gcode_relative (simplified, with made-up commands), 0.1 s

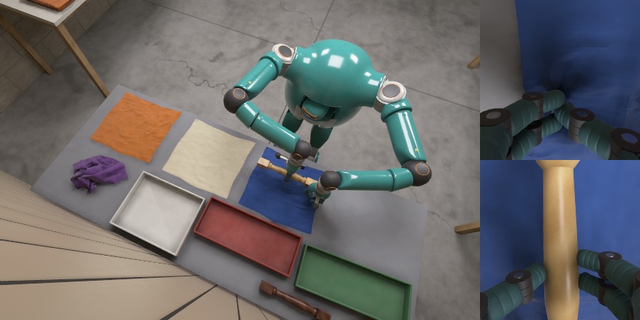R 448 -16 76, 0 -1 -100, -100 0 0, 24, tips 0 -20 144, 12 21 145, -12 22 146. L 498 121 34, 0 0 -100, -1 -100 0, 0, tips 0 4 145, 12 -4 146, -12 -5 146. Base. Camera 922 -72 1116, -39 -15 -91, -40 92 2

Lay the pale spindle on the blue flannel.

T1 G91 G1 X0.0 Y0.0 Z0.0 A0.0 B0.0 C0.0 S9.2
T2 G91 G1 X0.1 Y0.1 Z-1.5
